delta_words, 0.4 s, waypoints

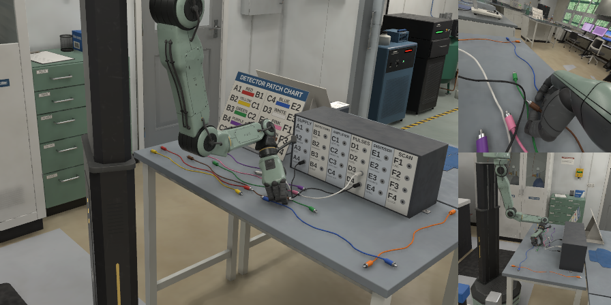R 231 833 1642, 34 94 -3, -10 0 -99, 14, tips 22 33 128, 23 80 130, 8 53 89, -13 48 79. Base. Camera 831, 2 37 93, 100 -4 0

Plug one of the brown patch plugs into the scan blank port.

R right 0 close 9t500505500i500491500m500500500r500500500 B500500500
